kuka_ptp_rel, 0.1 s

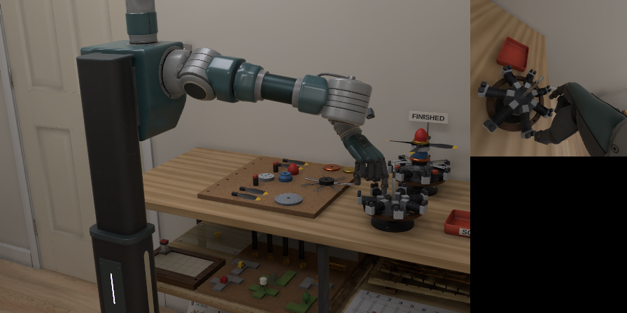R joints 37 80 -57 109 53 -106 143, 362 -480 122, -2 -1 -100, -42 -91 2, 52, tips 15 2 125, 15 95 125, 6 43 74, -10 40 66, -21 39 60. Torso joints 778. Base. Camera -1105 -952 695, 82 49 -30, 50 -86 -5

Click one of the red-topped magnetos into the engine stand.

PTP_REL {A1 0.59, A2 -2.81, A3 -0.13, A4 1.76, A5 -1.53, A6 -2.51, A7 0.36}
GRIP(38.5)
SET_thumb({thumb_x 0.0, thumb_y 4.9, thumb_z 0.1})
SET_index({index_x 0.0, index_y -4.3, index_z -0.2})
